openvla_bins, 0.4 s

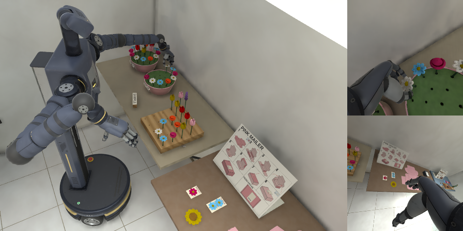R -209 94 1060, -7 71 70, 100 5 5, 96, tips 15 -12 123, 21 106 124, 4 106 125, -13 107 122, -28 104 102. L -47 -395 2124, -21 85 47, -83 10 -55, 27, tips 15 -18 125, 15 -73 125, 7 -45 62, -10 -43 56, -22 -42 51. Base. Camera 1321, 7 -71 -70

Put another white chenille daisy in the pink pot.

128 128 128 128 128 128 255 128 128 128 128 128 128 128 128 128 128 128 128 128 128 128 128 128 128 128 128 128 81 127 139 130 127 116 130 128 128 128 128 128 128 128 128 128 128 128 128
